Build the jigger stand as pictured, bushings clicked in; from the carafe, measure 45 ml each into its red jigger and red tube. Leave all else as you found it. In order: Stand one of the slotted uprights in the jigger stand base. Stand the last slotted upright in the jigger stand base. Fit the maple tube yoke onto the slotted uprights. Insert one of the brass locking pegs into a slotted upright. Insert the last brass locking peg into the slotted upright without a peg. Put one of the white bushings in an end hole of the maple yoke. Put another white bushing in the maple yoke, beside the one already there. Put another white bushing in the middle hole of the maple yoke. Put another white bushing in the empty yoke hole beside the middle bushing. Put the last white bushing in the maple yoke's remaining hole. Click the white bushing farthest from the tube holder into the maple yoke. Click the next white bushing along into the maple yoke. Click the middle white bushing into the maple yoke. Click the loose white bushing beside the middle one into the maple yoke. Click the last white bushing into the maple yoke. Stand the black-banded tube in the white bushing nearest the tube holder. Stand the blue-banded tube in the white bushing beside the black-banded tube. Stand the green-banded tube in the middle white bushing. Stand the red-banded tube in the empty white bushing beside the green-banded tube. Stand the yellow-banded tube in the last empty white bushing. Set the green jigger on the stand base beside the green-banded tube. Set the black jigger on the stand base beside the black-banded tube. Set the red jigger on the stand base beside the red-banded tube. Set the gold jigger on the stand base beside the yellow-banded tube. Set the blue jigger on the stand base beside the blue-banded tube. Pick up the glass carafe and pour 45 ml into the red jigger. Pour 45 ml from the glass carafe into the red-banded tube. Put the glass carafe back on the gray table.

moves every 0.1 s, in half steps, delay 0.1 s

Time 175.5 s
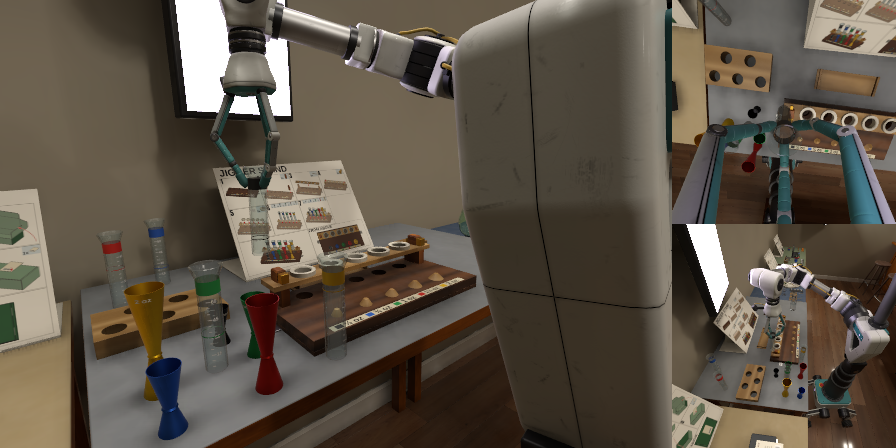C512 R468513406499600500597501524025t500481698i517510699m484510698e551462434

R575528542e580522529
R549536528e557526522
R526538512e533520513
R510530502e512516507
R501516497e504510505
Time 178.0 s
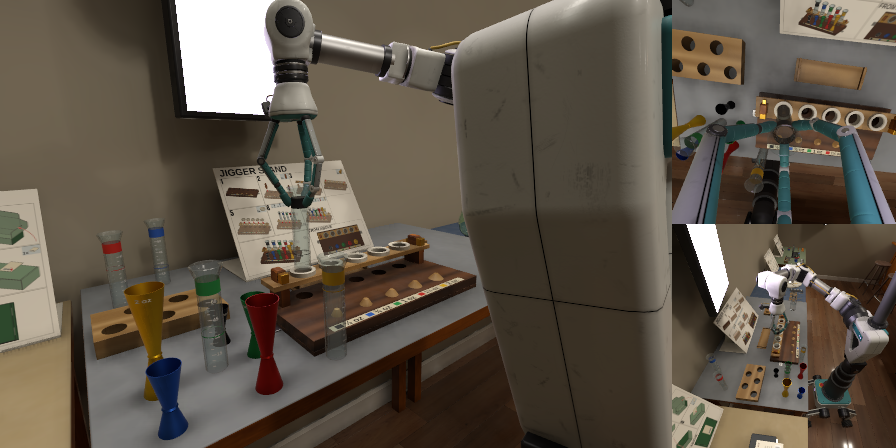C512 R481524411501600500597499524025t500482698i517510699m484510698e563467439

R500512496
R500512496
R500512496
R499510498
R499510498
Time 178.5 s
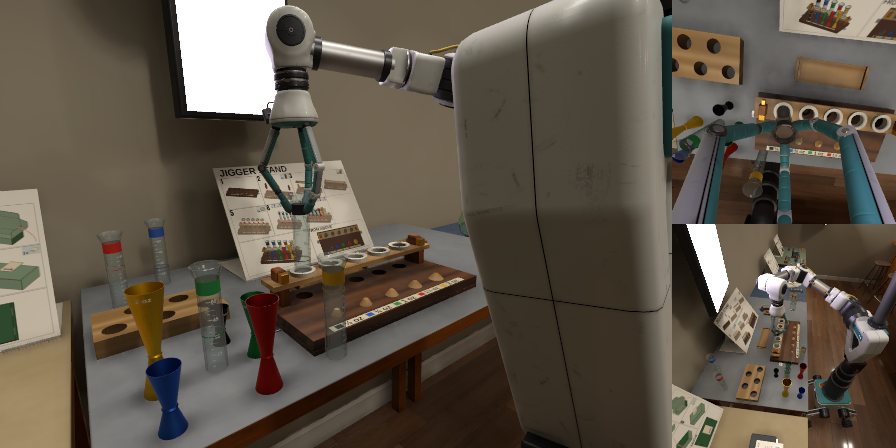C512 R481527411501600500597499524025t500482698i517510699m484511698e563469439

R499510498
R501512497
R500512496
R500512496
R498510496
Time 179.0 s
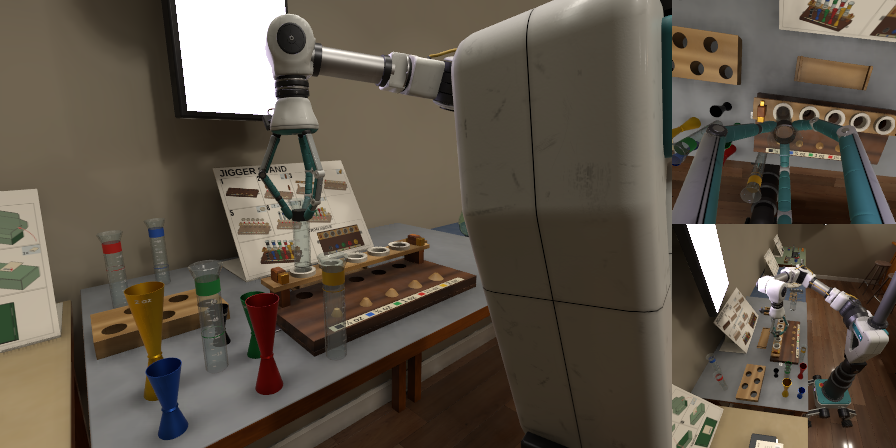C512 R481530412501600500597499524025t500482698i517510699m484511698e563470440

R499510498
R501510497
R500512496t500515496i477488491m522487491
R500512496
R500512496
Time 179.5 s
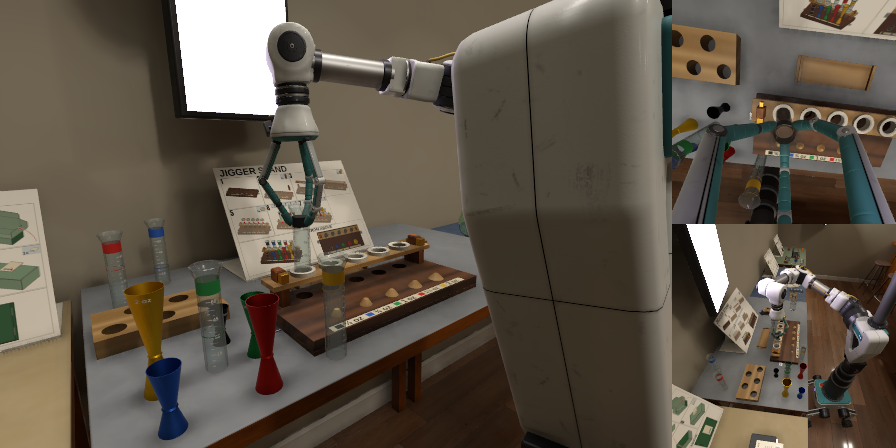C512 R481533411501600500597499524025t500481698i517510699m484510698e563472440

R501510497
R501510497
R499510498
R499512498
R499512498
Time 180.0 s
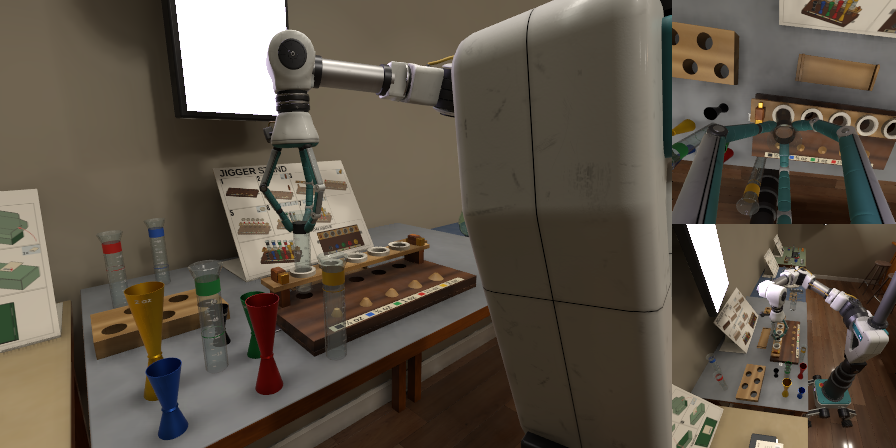C512 R481536411501600500597499524025t500481698i516510699m484510698e563473441

R501512497
R500512496
R500510496
R500510496
R501510497
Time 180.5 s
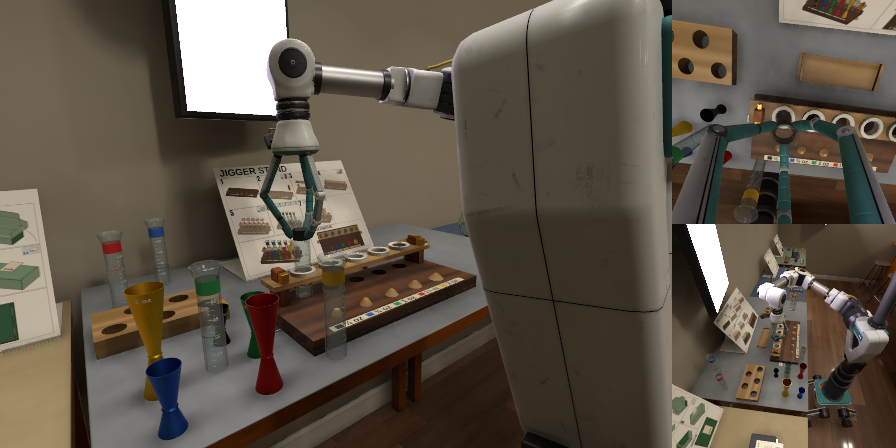C512 R480539411501600500597499524025t500481698i516510699m484510698e563474441

R501512497
R499512498
R499510498
R499506498
hold
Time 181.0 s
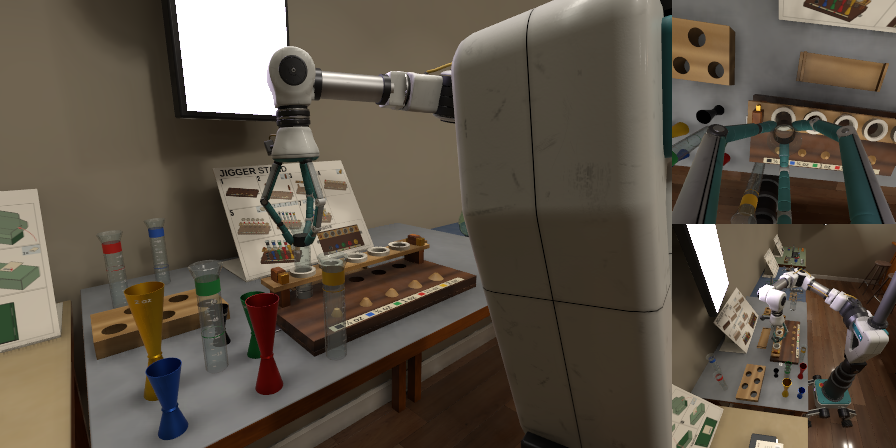C512 R480542411501600500597499524025t500481698i516510699m484510698e563476441

hold
Rt500511497i483490494m518491494
Rt500504499i494497498m506497498
Rt500499500i501500500m499500500
Rt500499500i501501500m499501500
Rt500498500i501501500m499501500
Rt500498500i502501500m499501500
Rt500494500i505502500m495503500
R500498496t500490500i509504500m491505500
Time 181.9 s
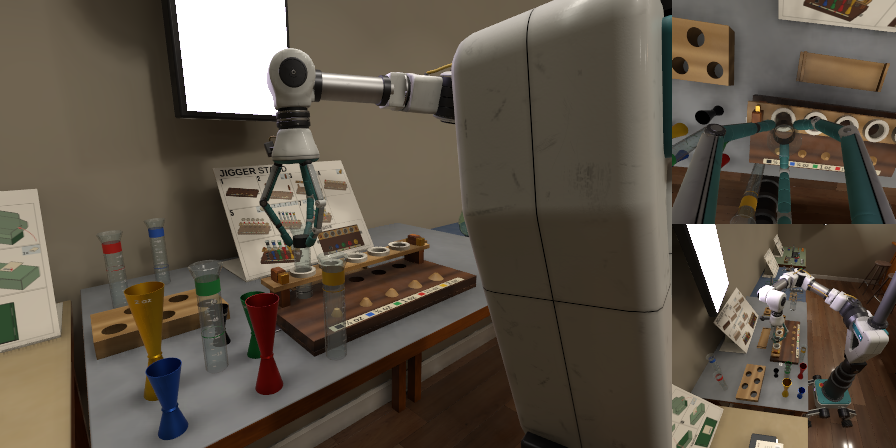C512 R480542412501600500597499524034t500477699i520512699m480512699e563476441

hold
Rt500495501
Rt500498501i502501501
Rm499500501
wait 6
R498488496t500495500i504502500m496502500
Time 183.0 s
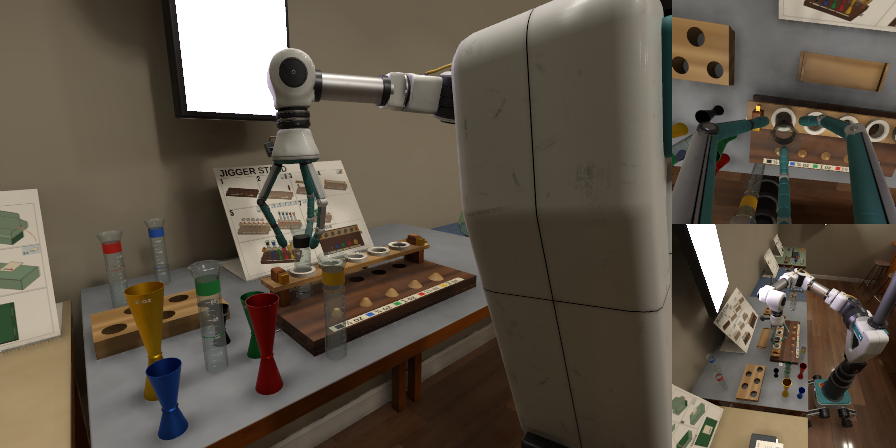C512 R480542411501600500597499524053t500467700i528516700m472517700e563476441

R498474496t500489500i509505500m491505500
R498452496t500489500i510506500m490506500e502478495
R496436497501504502500e501470493
R486426502502514504500e498464492
R470432507503526507500m499500500
